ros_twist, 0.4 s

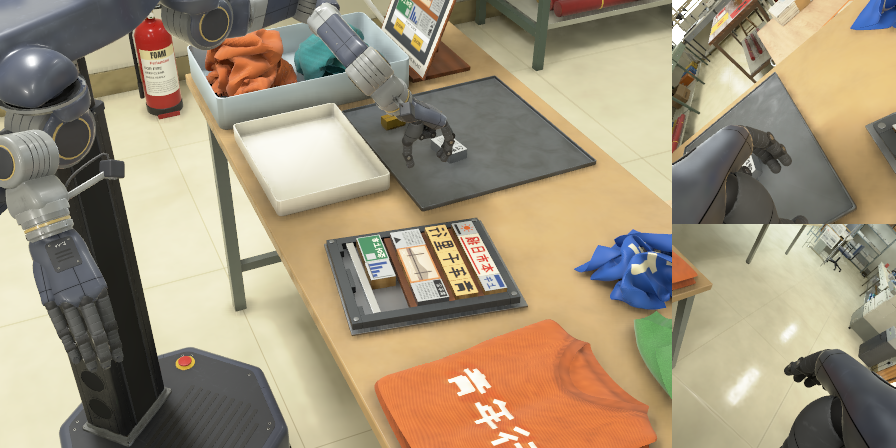R 302 -439 266, 0 0 -100, 82 -57 0, 96, tips 15 -12 123, 21 106 124, 4 106 125, -13 107 122, -28 104 102. L 480 347 98, 0 0 -100, -69 -72 0, 53, tips 15 -13 124, 24 -81 125, 6 -81 125, -10 -40 66, -21 -39 59. Base. Camera 962 -1084 1063, -35 72 -60, 91 41 -4

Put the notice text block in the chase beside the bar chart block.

right_twist: {linear: {x: 0.000, y: 0.000, z: 0.000}, angular: {x: 0.00, y: 0.00, z: 0.00}}
right_gripper: {position: 0.096}
right_thumb: {thumb_x: 0.000, thumb_y: 0.000, thumb_z: 0.000}
right_index: {index_x: 0.000, index_y: 0.000, index_z: 0.000}
right_middle: {middle_x: 0.000, middle_y: 0.000, middle_z: 0.000}
right_ring: {ring_x: 0.000, ring_y: 0.000, ring_z: 0.000}
right_little: {little_x: 0.000, little_y: 0.000, little_z: 0.000}
left_twist: {linear: {x: -0.014, y: 0.267, z: 0.000}, angular: {x: 0.00, y: 0.00, z: 0.18}}
left_gripper: {position: 0.053}
left_thumb: {thumb_x: 0.000, thumb_y: 0.000, thumb_z: 0.000}
left_index: {index_x: 0.000, index_y: 0.000, index_z: 0.000}
left_middle: {middle_x: 0.000, middle_y: 0.000, middle_z: 0.000}
left_ring: {ring_x: 0.000, ring_y: 0.000, ring_z: 0.000}
left_little: {little_x: 0.000, little_y: 0.000, little_z: 0.000}
cmd_vel: {linear: {x: 0.000, y: 0.000}, angular: {z: 0.000}}
